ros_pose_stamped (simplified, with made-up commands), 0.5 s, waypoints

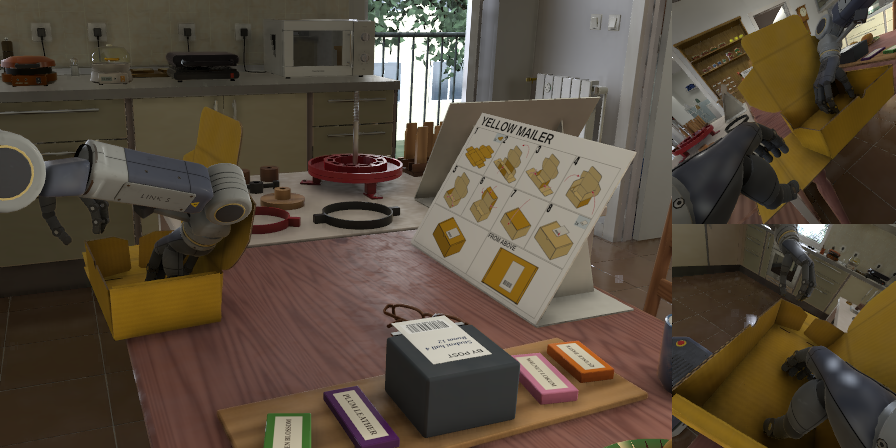R 525 25 770, -26 -1 -97, -13 99 3, 73, tips 15 3 124, 21 90 126, 4 90 125, -13 91 122, -27 92 108. L 419 264 820, 25 -29 -92, -91 25 -33, 43, tips 15 -20 124, 21 -77 125, 4 -80 126, -13 -78 122, -27 -79 109. Base. Camera 391 -1042 1219, 36 89 -30, 93 -37 1
right_pose: {position: {x: 0.5247, y: 0.0254, z: 0.7697}, orientation: {x: 0.068, y: -0.989, z: -0.006, w: 0.131}}
right_gripper: {position: 0.0728}
right_thumb: {thumb_x: 0.0150, thumb_y: 0.0027, thumb_z: 0.1243}
right_index: {index_x: 0.0211, index_y: 0.0905, index_z: 0.1256}
right_middle: {middle_x: 0.0037, middle_y: 0.0905, middle_z: 0.1253}
right_ring: {ring_x: -0.0128, ring_y: 0.0912, ring_z: 0.1215}
right_little: {little_x: -0.0272, little_y: 0.0925, little_z: 0.1080}
left_pose: {position: {x: 0.4185, y: 0.2643, z: 0.8200}, orientation: {x: -0.581, y: 0.790, z: -0.194, w: 0.017}}
left_gripper: {position: 0.0433}
left_thumb: {thumb_x: 0.0150, thumb_y: -0.0202, thumb_z: 0.1240}
left_index: {index_x: 0.0211, index_y: -0.0773, index_z: 0.1253}
left_middle: {middle_x: 0.0040, middle_y: -0.0797, middle_z: 0.1256}
left_ring: {ring_x: -0.0126, ring_y: -0.0777, ring_z: 0.1216}
left_little: {little_x: -0.0270, little_y: -0.0794, little_z: 0.1092}
base: {forward: 0.0000, left: 0.0000, turn_left: 0.000}

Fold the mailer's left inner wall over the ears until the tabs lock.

right_pose: {position: {x: 0.5194, y: 0.0234, z: 0.7615}, orientation: {x: 0.070, y: -0.987, z: 0.009, w: 0.141}}
right_gripper: {position: 0.0732}
right_thumb: {thumb_x: 0.0150, thumb_y: 0.0036, thumb_z: 0.1243}
right_index: {index_x: 0.0210, index_y: 0.0900, index_z: 0.1255}
right_middle: {middle_x: 0.0040, middle_y: 0.0907, middle_z: 0.1257}
right_ring: {ring_x: -0.0143, ring_y: 0.0945, ring_z: 0.1216}
right_little: {little_x: -0.0272, little_y: 0.0926, little_z: 0.1080}
left_pose: {position: {x: 0.4134, y: 0.2850, z: 0.8117}, orientation: {x: -0.487, y: 0.827, z: -0.259, w: 0.114}}
left_gripper: {position: 0.0360}
left_thumb: {thumb_x: 0.0150, thumb_y: -0.0252, thumb_z: 0.1242}
left_index: {index_x: 0.0211, index_y: -0.0728, index_z: 0.1253}
left_middle: {middle_x: 0.0040, middle_y: -0.0751, middle_z: 0.1254}
left_ring: {ring_x: -0.0126, ring_y: -0.0747, ring_z: 0.1216}
left_little: {little_x: -0.0271, little_y: -0.0755, little_z: 0.1092}
base: {forward: -0.0001, left: 0.0000, turn_left: 0.000}
